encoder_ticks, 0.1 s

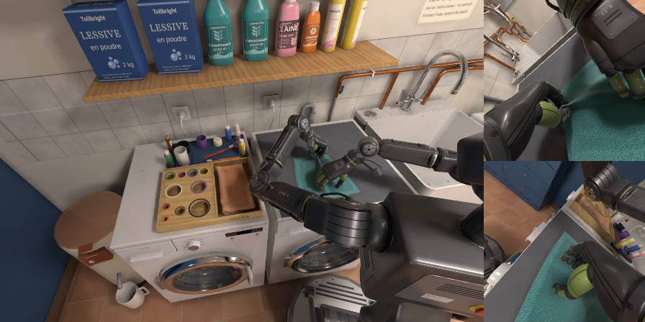R joints 80 -2 -91 78 103 -57 -40, 365 190 21, 0 1 -100, -40 92 1, 52, tips 15 14 124, 21 81 125, 4 81 125, -13 77 122, -27 79 109. L joints 47 47 -31 89 85 -84 -42, 508 256 47, 0 0 -100, -39 92 0, 0, tips 17 -46 121, 20 -61 126, 4 -58 124, -12 -54 122, -28 -57 110. Torso joints 381. Base. Camera -276 375 788, 67 20 -72, 24 -97 -5
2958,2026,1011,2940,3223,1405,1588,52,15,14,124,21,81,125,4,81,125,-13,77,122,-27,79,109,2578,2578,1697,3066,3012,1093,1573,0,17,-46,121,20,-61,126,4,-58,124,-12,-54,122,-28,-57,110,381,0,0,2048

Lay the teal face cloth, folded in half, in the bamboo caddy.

2956,2026,1010,2938,3222,1405,1587,38,16,26,123,21,75,125,4,77,125,-13,76,122,-27,77,109,2579,2578,1696,3065,3012,1092,1573,0,19,-70,108,20,-40,117,5,-52,121,-12,-54,122,-28,-57,110,381,0,0,2048
